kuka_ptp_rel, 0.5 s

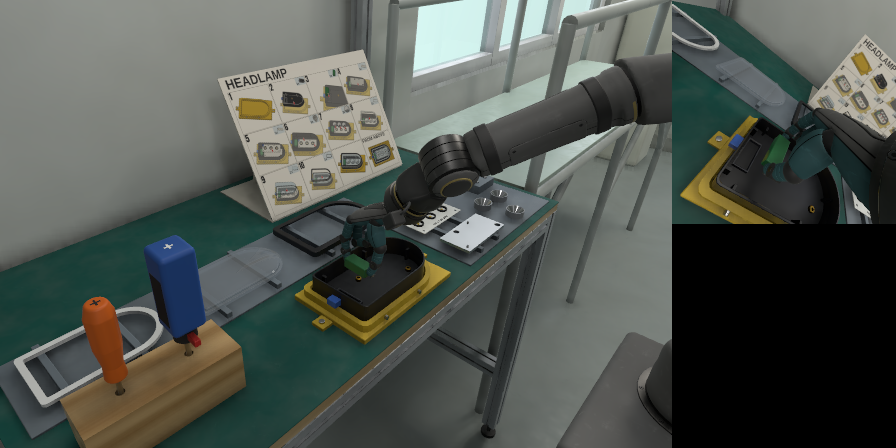R joints 36 21 65 110 -57 34 71, 509 169 75, 1 17 -99, 100 -9 0, 24, tips 13 15 104, 13 66 106, 5 38 52. Torso joints 419. Base. Camera 114 643 507, 59 -63 -51, -73 -69 1

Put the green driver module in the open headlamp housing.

PTP_REL {A1 -5.55, A2 2.64, A3 -5.06, A4 0.41, A5 -5.23, A6 -2.09, A7 3.71}
GRIP(9.1)
